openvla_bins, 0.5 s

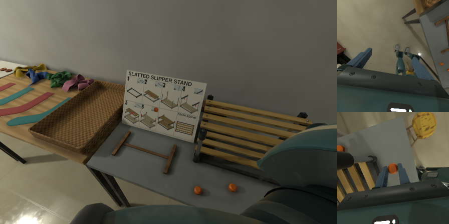R 414 242 438, 24 85 47, -42 52 -74, 27. L -447 118 261, 0 74 67, 90 -29 32, 110. Base. Camera 1407, 0 -74 -67

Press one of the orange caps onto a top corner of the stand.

143 44 93 131 155 145 37 128 128 128 128 128 128 255 128 128 128
